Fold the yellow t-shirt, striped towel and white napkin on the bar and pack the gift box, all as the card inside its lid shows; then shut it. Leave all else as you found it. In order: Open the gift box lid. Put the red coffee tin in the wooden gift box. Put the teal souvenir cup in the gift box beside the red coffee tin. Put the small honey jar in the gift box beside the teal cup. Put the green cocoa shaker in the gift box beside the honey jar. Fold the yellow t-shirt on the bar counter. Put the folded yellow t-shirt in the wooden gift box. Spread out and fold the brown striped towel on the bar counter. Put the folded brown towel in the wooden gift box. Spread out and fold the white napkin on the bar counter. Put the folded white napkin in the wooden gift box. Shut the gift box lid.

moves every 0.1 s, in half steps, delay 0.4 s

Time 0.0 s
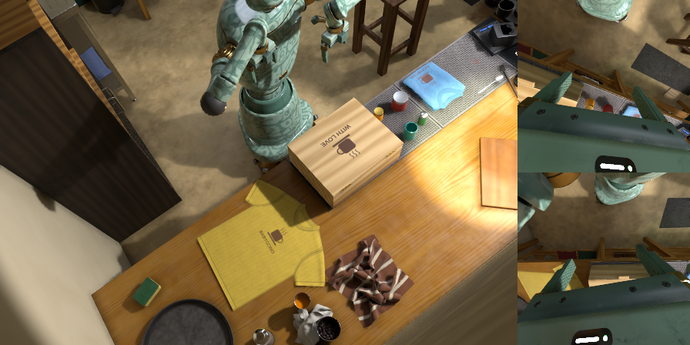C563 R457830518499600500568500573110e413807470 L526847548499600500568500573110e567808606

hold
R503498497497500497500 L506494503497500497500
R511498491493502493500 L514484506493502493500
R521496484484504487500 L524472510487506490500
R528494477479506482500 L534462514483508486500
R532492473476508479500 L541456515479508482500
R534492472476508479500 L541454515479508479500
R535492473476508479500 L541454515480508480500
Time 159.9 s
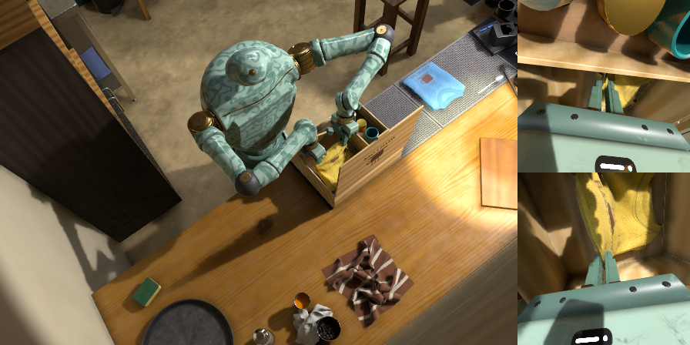C563 R503890447519598492558482421007e440832400 L528890465492596472559482421008e570824541

R494506509504500501500 L494506509503500503500
R493508510504500501500 L493508510504500501500
R492508509503500503500 L493508510504500501500
R493508507503500503500 L494508509504500501500
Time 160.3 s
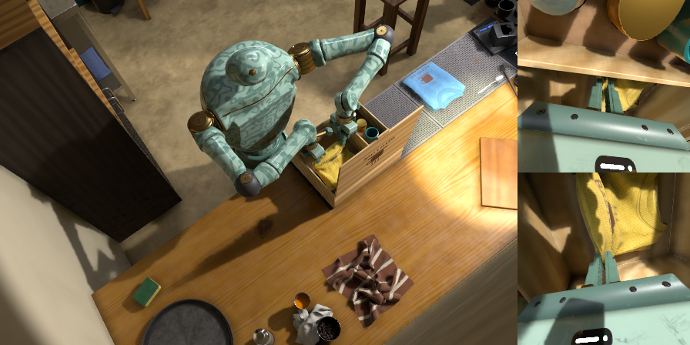C563 R501892448517598494559485421007e440834400 L526892467491596475559485421008e570824541

R494508509503500503500 L494506509504500504500
R494506509503500503500 L493506510504500504500
R493506510504500504500 L493506510
R492508509 L493508510504500501500
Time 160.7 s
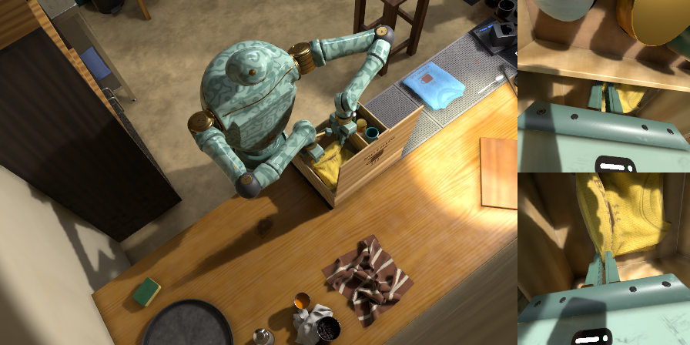C563 R500894450516599496559488420007e440835400 L525894469489597477559487421008e570825541

R493508507504500501500 L494508509504500501500
R494506506 L496506507503500503500
hold
hold
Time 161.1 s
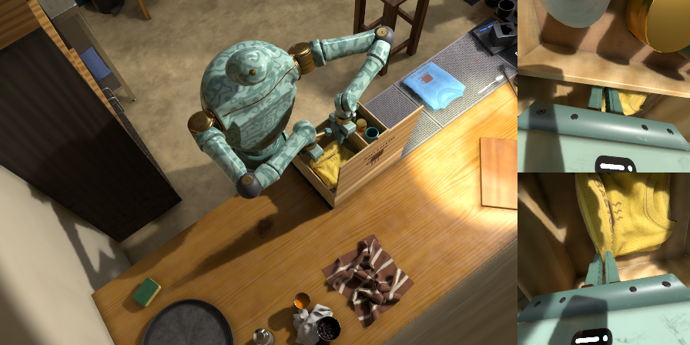C563 R499895452514599499559491420007e441837400 L524895471487597479560490420008e570826541

hold
hold
hold
hold
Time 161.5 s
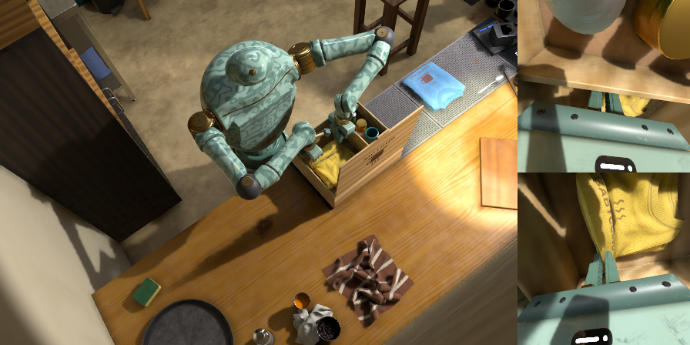C563 R498897453513599500560492420007e440838400 L523897472486597481560493420008e570827541

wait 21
R499500501501500501513 L499500501501500499513
R494498506 L494498506
R493496510500500500516 L492496511500500500518
R490494513 L490494513
R492486514 L492486514
R493456510 L493454510
R496428504 L494426509e493464516
